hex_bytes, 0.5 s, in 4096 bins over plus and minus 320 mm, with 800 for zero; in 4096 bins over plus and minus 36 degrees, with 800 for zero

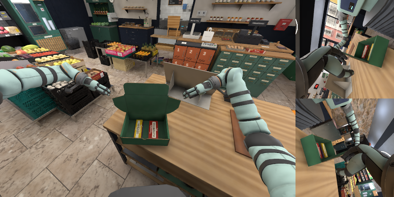R 214 340 388, -51 83 21, -82 -40 -40, 37, tips 13 15 104, 18 64 105, 3 65 105. L -226 341 412, 53 83 16, -78 41 47, 37, tips 13 -14 104, 18 -64 105, 4 -64 105. Base. Camera 1417, 0 67 74, 100 0 0

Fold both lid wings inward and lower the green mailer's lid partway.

8628677DF9504B511089F80080080080080080080080080086479B7D86BE4ACF028B2800800800800800800800800800800800800
